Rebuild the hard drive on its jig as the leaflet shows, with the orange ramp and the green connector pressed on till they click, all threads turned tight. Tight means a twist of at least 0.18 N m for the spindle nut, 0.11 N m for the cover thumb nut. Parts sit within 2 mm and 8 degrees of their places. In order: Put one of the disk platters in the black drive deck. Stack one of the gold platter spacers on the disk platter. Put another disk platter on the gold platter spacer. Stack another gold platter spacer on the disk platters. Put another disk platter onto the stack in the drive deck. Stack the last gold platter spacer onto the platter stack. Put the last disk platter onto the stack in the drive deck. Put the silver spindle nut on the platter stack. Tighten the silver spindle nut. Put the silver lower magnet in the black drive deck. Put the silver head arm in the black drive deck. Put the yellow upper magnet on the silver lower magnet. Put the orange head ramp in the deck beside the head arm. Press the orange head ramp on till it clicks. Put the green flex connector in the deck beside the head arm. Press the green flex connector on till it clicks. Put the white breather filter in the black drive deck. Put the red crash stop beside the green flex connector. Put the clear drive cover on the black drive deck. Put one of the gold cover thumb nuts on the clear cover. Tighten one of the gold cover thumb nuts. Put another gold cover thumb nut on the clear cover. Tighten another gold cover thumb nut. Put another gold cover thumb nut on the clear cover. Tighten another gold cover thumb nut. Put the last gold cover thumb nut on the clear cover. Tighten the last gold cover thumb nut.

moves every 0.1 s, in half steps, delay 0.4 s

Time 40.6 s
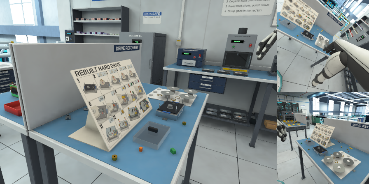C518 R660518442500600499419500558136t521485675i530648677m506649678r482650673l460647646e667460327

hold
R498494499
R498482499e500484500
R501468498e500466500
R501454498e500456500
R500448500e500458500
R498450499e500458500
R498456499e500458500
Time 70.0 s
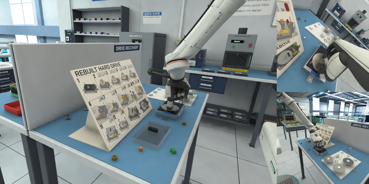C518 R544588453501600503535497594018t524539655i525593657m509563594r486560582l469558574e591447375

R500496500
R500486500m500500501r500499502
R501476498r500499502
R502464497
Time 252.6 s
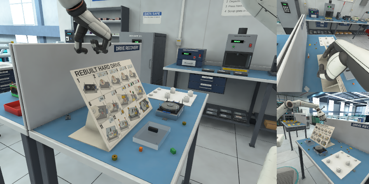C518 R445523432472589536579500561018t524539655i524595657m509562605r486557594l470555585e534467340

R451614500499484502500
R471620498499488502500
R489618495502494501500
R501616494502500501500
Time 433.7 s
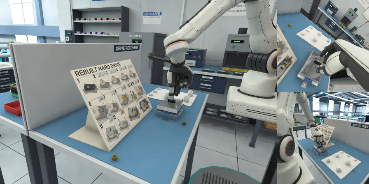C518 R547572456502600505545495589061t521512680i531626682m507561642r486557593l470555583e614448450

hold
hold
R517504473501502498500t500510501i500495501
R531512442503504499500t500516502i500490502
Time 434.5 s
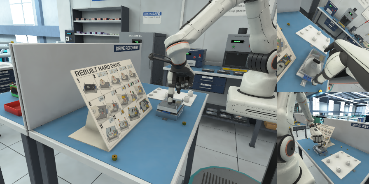C518 R549572452503600505546494588091t521491676i522645677m509562606r486557594l470555585e614448449

R508554441496500500500t500512500i500487500
R501550453493498500500t500510500i500488500
R498544466t500508498i500488494
R499534476494498501500t500508494i500488487
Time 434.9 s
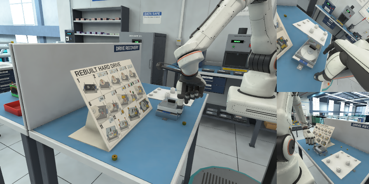C518 R556580435502600507548493588067t522507677i522628678m509562606r486557594l470555585e613451440

R500518488t500509486i501488480
Rt501509484i502489485
Rt500503491i502490492
Rt501505491i501490498
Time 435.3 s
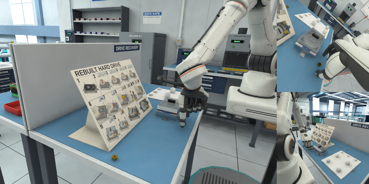C518 R556591426503600505547494588045t522520676i522611674m509562606r486557594l470555585e608458433

Rt502509494i501494500
Rt502511495i501495500
Rt501509498i500497500
Ri500497500
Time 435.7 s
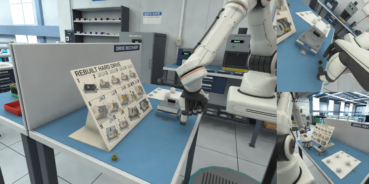C518 R556592425502600504547496588029t522529661i524596657m509562606r486557594l470555585e608459432

Rt500502500
Rt500501500
R500500500t500502500
Rt501501499i501497499m500500499l500500499
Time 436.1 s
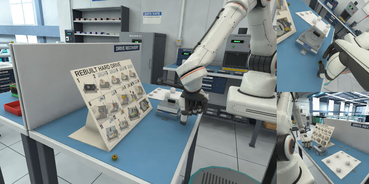C518 R556592425502600503546496588014t524541655i525590657m509562606r486557594l470555585e608459432

R499498502t500501500i500499500m499500500l501500500
Rt500501500l500500501
Rm500500501l500500501
Ri500501500
R503504502
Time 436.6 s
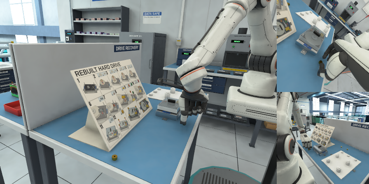C518 R556592424502600504546496588011t524543654i525589657m509562605r486557594l470555584e608459432

R504514500499500502500
R504520500
R502516501
R502508501
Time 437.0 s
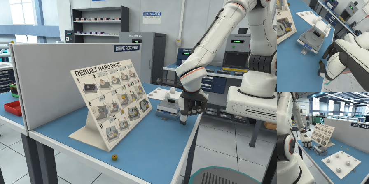C518 R556593425502600503547496588010t524544654i525589657m509561606r486557594l470555585e607459432

hold
hold
hold
hold
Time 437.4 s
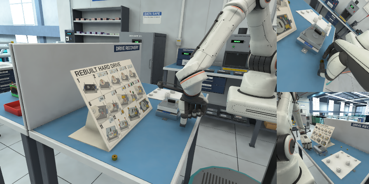C518 R556596424502600503546496588010t524544654i525589657m509562606r486557594l470555585e606460431

hold
Rt500505500i500495500
hold
Ri500495500
Rt500502500i501494499
Rt500502500
Rt500503500i501495500
Rt500500499i500499499
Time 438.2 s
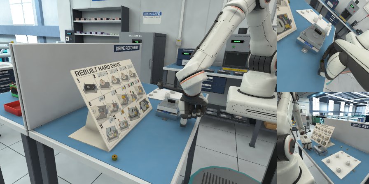C518 R556596424502600503547496588004t524548654i525585657m509561606r486557594l470555585e606460431

Rt501504497i501495497m500500497r500501497l500501497
Rt501508496i501491495m500499495r500500496l501501496
Rt502510495i502490495r500500496
R502494501t502511495m500500495r500500496l501501496
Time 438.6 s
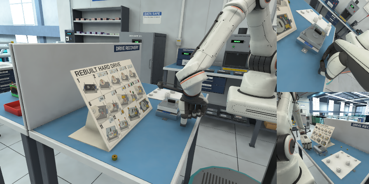C518 R556596424502600503547497588001t524550655i526581657m509561606r486557594l470555585e606460431

R502486501t501508497i501493497m500500495r500500496
R502478501502496501500t500505498i500495498r499500496l501501497
R502470501502492501500m500500496r499501496l500501497
R500462500502484501500m500500496r500501496l500501497
